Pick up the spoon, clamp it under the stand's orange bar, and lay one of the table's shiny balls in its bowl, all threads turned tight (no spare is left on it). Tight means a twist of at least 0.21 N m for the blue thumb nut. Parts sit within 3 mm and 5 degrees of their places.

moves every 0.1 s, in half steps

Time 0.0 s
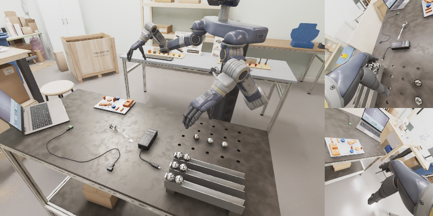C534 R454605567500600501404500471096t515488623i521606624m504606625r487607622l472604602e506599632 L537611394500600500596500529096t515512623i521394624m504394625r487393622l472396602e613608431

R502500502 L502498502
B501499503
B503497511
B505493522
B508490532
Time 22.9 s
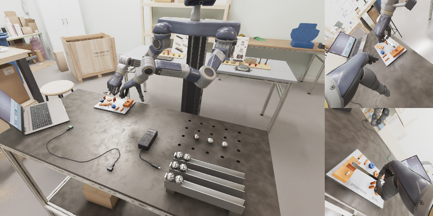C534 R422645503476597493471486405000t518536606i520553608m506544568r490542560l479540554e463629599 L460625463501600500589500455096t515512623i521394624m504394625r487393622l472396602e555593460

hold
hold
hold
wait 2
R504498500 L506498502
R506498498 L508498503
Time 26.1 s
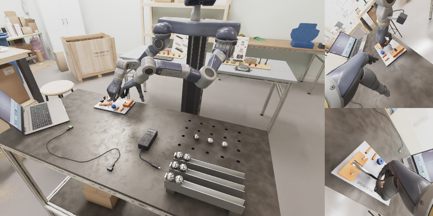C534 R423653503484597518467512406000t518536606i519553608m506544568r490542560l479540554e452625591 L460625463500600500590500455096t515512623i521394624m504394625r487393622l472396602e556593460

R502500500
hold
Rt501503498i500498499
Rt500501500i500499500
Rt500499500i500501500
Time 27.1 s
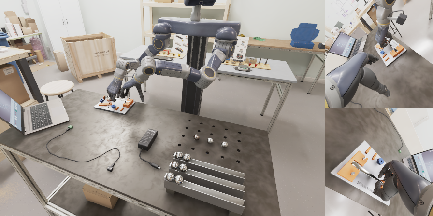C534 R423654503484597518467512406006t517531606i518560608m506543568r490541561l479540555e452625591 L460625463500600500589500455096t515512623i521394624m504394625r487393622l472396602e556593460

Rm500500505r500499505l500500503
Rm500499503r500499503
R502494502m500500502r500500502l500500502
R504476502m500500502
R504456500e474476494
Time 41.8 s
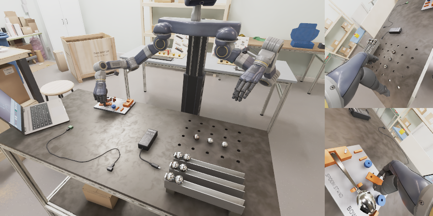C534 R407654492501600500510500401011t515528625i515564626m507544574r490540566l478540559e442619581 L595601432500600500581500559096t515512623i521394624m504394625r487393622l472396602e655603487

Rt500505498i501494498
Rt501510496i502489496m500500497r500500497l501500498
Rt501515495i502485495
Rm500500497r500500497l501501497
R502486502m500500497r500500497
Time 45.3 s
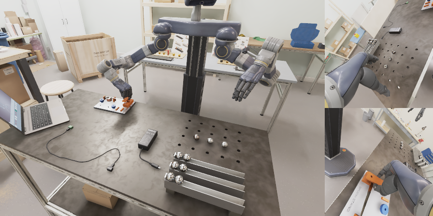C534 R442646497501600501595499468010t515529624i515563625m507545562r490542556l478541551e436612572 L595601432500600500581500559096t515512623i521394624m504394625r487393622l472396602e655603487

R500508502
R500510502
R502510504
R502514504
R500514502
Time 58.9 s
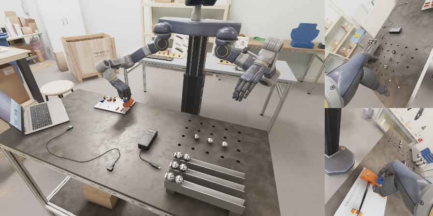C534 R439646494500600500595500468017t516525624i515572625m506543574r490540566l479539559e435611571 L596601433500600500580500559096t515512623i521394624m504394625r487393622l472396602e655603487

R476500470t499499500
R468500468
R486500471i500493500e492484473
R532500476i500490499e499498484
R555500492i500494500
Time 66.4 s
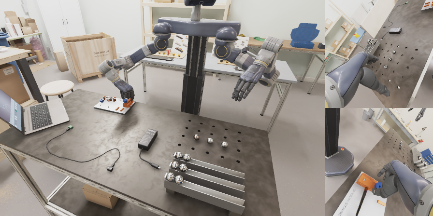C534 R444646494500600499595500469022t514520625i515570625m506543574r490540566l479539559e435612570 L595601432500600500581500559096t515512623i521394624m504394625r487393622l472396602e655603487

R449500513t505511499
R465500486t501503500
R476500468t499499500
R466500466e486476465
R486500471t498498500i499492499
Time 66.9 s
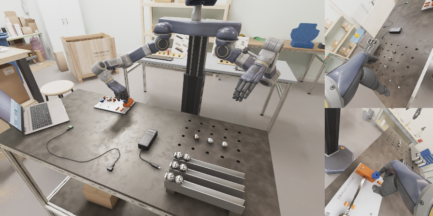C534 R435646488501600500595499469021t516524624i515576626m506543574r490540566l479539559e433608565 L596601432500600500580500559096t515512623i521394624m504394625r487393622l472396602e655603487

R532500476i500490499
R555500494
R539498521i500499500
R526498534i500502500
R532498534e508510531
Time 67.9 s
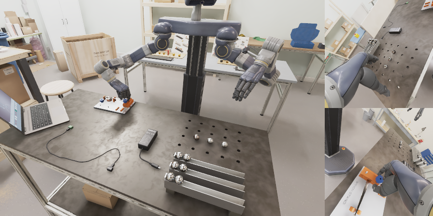C534 R438646492501600500595499469019t517526624i515576626m506543574r490540566l479539559e434610569 L596601433500600500580500559096t515512623i521394624m504394625r487393622l472396602e655603487

R468500466i499496500
R486500471t498498500i499492499
R532500476i500490499e499500484
R555500494i500495499
R541498521i501500500
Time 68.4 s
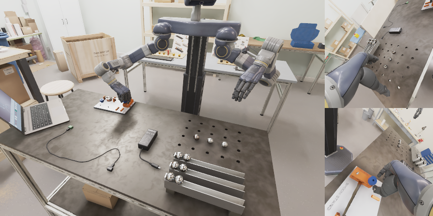C534 R442646487500600500595500469018t514523624i515568625m506543574r490540566l479539559e433609563 L595601432500600500581500559096t515512623i521394624m504394625r487393622l472396602e655603487

R526498534
R532498534t504502500
R517498523t508506500
R482500503t510510500
R466500494502484500500t511511500i499501500
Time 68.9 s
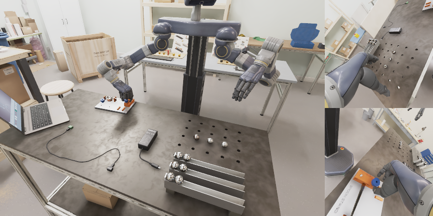C534 R442646491500600500595500470019t515522624i516570625m506543574r490540566l479539559e435612568 L595601432500600500581500559096t515512623i521394624m504394625r487393622l472396602e655603487

R480500495502454500500t507508499e479462447
R494500498500432500500t500501500e474444440
R500500500500426500500t497497500e472426442
R500498500500426500500e474410438
R500498502500426500500e482404435
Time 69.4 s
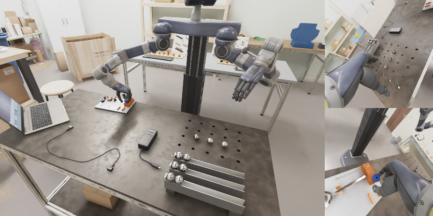C534 R441646490500600501594499533019t516524624i515572625m506543574r490540566l479539559e428595553 L595601432500600500581500559096t515512623i521394624m504394625r487393622l472396602e655603487

R500498504498442500500e493432451
R500498504498472500500i501498500
Ri501497500
hold
hold
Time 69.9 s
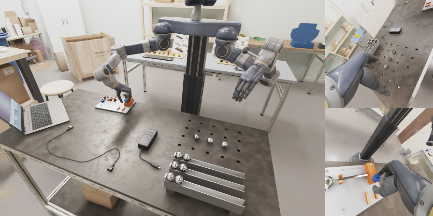C534 R441646490501600500586499551019t515523624i515572626m506543574r490540566l479539559e427586547 L595601432500600500581500559096t515512623i521394624m504394625r487393622l472396602e655603487

Ri501496500
hold
R501500508t500497500i501499500
R505500518
R505500518i500501499
R503500510
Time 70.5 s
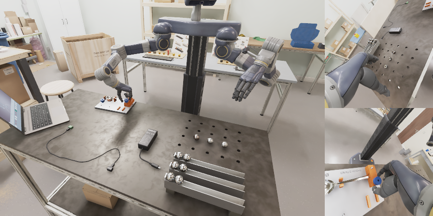C534 R442646493501600500586500551022t515521624i516571625m506543574r490540566l479539559e427587550 L595601432500600500581500559096t515512623i521394624m504394625r487393622l472396602e655603487

Ri499502500
hold
hold
hold
Rt500504500i500495500
Rt500505500
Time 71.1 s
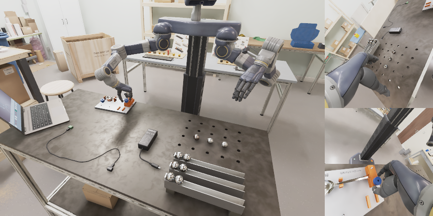C534 R442646493501600500586499551020t515522624i515571626m506543574r490540566l479539559e427587550 L595601432500600500581500559096t515512623i521394624m504394625r487393622l472396602e655603487

Ri500494500
Rt500504500i500494500
Rt500503500i500494500
Rt500503500i500494500
Rt500505499i501492498m500500499
Rt501518495i503481493m500500497r500500498l500501498
Rt503530489i506470487r500500497l501500497
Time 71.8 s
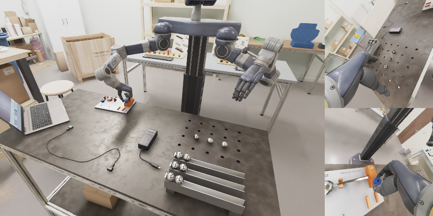C534 R442646493501600500586499551012t515527624i515564626m506544573r490540566l479539559e427587550 L595601432500600500581500559096t515512623i521394624m504394625r487393622l472396602e655603487

Rt503532487i506468485m500500497
R500498502500504500500t503533487i506468485m500500497r500500497l501500497
R502498500500526500500t503532487i506468485m500500497r500500497e497500518
R504498498500552500500t502528489i505470487m500500497l500500498
R504496500500562500500t502524492i503475490m500500497r500500497l500500498
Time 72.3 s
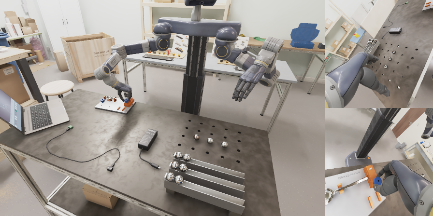C534 R442646493500600500592500539010t515529624i517563625m507544569r490540561l479539555e426588555 L595601432500600500581500559096t515512623i521394624m504394625r487393622l472396602e655603487

R504498500498564500500t504527490i503472488m500500497l500500498e498514558
R502498498498564500500t507531488i505469486m500500497r500501497l500501498
R502496498500564500500t508528490i505473489m500500497l500501498e502510558
R500496500500564500500t509531488i503470486m500500497
R500496500498564500500t510533486i505469485m500501498r499501499l500501499e508510563
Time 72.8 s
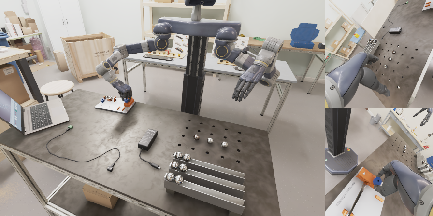C534 R442646493500600501597500474010t511528624i516562625m507544564r490540558l479540552e427591571 L595601432500600500581500559096t515512623i521394624m504394625r487393622l472396602e655603487

R500496500498564500500
R500496502498560500500t512532487m500501499r500501499l500501499
R500496502498536500500r500501499e508500533
R500496502500512500500t515533487i505470486
hold
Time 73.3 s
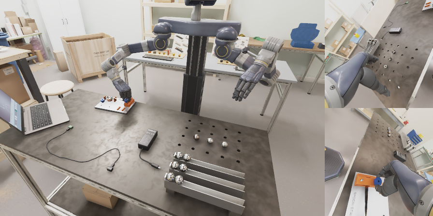C534 R443647492500600500579500439010t508529623i516562625m507545562r490542556l478541551e429593582 L595601432500600500580500559096t515512623i521394624m504394625r487393622l472396602e655603487

Rt516533486r500502499
R498496502500506500500
R498496502500522500500
R498496502500540502500t517533486i505471487
R500496504498548502500e510492537
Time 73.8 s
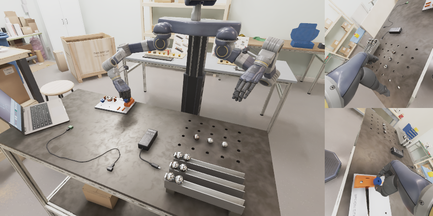C534 R443647492500600500569500427010t509529623i516562625m507545562r490543556l478542551e430593585 L595601432500600500581500559096t515512623i521394624m504394625r487393622l472396602e655603487

R500496504498550500500
R498496504500552500500t518533485
R498496504500548500500
R500496504500530500500
Rt519533486i505470486
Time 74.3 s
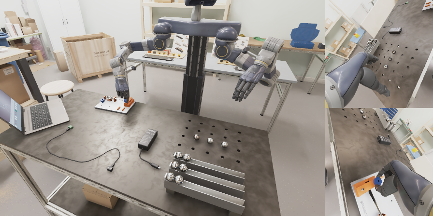C534 R443646492500600500536499407009t509529623i517562625m507545562r490543556l478542551e432591593 L595601432500600500580500559096t515512623i521394624m504394625r487393622l472396602e655603487

hold
Rt520533485
Rt514526491i503477491
Rt506509498i501492497
Rt500499500i500501500
Rt501498500i500502500
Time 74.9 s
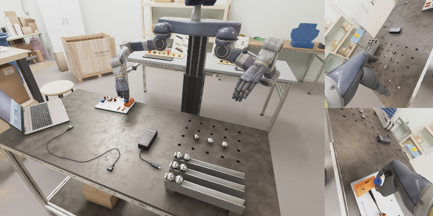C534 R443646492501600500535500406011t508528623i517564625m507545562r490543556l478542551e432591593 L595601432500600500581500559096t515512623i521394624m504394625r487393622l472396602e655603487

Rt501497500i499503500
Rt501496500i500503500
Rt503492500i499508499m500499505r500498504l500499504
Rt504494501i499509500m500499506l500499503
Rt505496501i499505500m500501507r500498507l501498506
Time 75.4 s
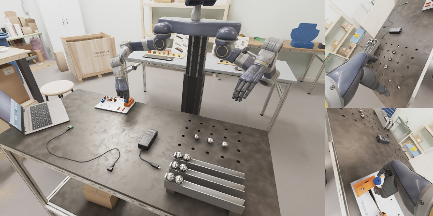C534 R442646492500600500534500406022t511521624i516573625m507544566r490542559l478541553e432590593 L595601432500600500581500559096t515512623i521394624m504394625r487393622l472396602e655603487

Rm500500506r500499504l500499503
R500496502t502500500m500500505l500500503
R498476502m500499504r500500502l500500502e496484502
R492456503500496500500e494474502
R463462512500484500500r500500502l501500502e494484494
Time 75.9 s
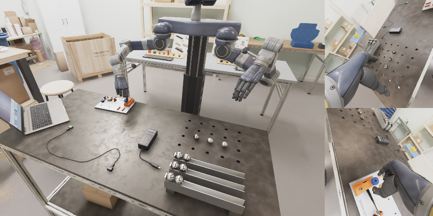C534 R441641493500600500535500406024t514520624i515574626m507544574r490541564l478539558e432587594 L595601432500600500581500559096t515512623i521394624m504394625r487393622l472396602e655603487

R431480518500470500500r500500502
R408496522500458500500l500500501
R398506523502452500500r500499501
R398510523502452500500e482496443
R404510524500456502500e478484434
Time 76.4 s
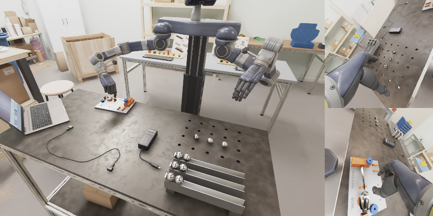C534 R417640498501600501567500426024t514520624i515574626m507544574r490540566l478539559e429589584 L595601432500600500580500559096t515512623i521394624m504394625r487393622l472396602e655603487

R418508521500462502500
R433506518500468502500
R451504513500476502500
R467504510502484502500
R482502507502492502500
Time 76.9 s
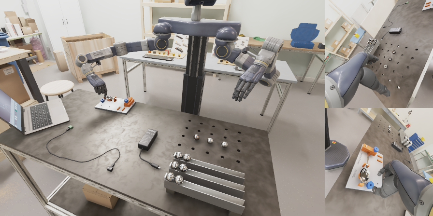C534 R401642502500600500585500447024t514520624i515574625m507544574r490540566l478539559e425586570 L595601432500600500580500559096t515512623i521394624m504394625r487393622l472396602e655603487

R494500504502496500500
hold
hold
hold
R500522506498500502500
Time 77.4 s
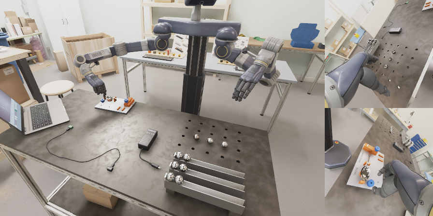C534 R400642502500600501586500448024t514520624i515574625m507544574r490540566l478539559e425586568 L595601432500600500581500559096t515512623i521394624m504394625r487393622l472396602e655603487

R499542508
R502544506
R502534502e502508494
R502526502
R500518502
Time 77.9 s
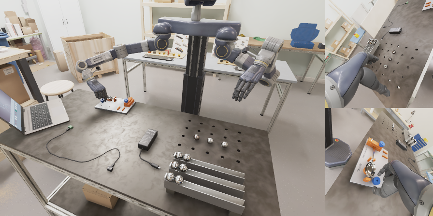C534 R399651503500600500586500448024t514520624i515574625m507544574r490540566l478539559e426590568 L595601432500600500580500559096t515512623i521394624m504394625r487393622l472396602e655603487

R502510500
hold
R502500502
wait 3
Rt501508500i500491500
Rt501502500i500497500
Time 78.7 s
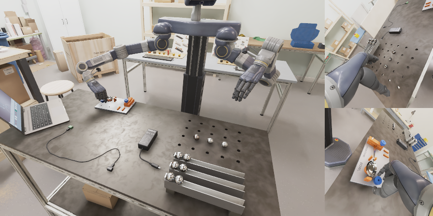C534 R399654503500600500586500448022t515521624i515572626m507544574r490540566l478539559e426591567 L595601432500600500581500559096t515512623i521394624m504394625r487393622l472396602e655603487

Rt501507499i501493498m500500499r500500499l501500499
Rt500503500i500495500m499500500r500500501l501500500
Ri500496500
Rt500502501i499499501r500500501
Rt500501500i500499499
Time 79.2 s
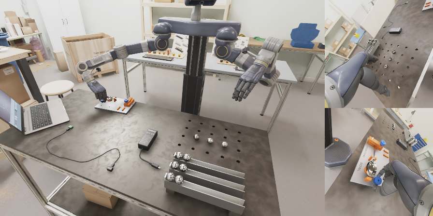C534 R399654503500600500586500448013t515526624i516566626m506544574r490540566l479539559e426591567 L595601432500600500581500559096t515512623i521394624m504394625r487393622l472396602e655603487

Rt500506498i500493498m500500499r500501498l500500499
Rt501511497i502488497m500500497r500500497l500500497
Rt501512497i502487497
R504484502t501513497m500500497r500500497
R508460503i501487496m500500497r500500497l501500498
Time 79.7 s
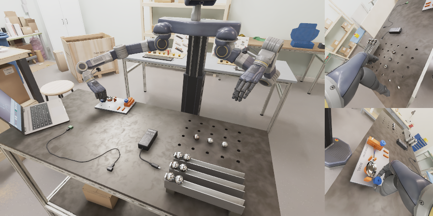C534 R400653503500600500586500448011t515528624i516564625m506544571r491540563l479539556e426591568 L595601432500600500581500559096t515512623i521394624m504394625r487393622l472396602e655603487

R532452504500494500500t501514497m500500497l501501498
R572464505500488500500m500500497r500500497l500501498
R600474506500484500500m500500497l500500498e507498553
R612482507500484500500m500500497r499500497l500500498e507498547
R616486507500482500500e510504539
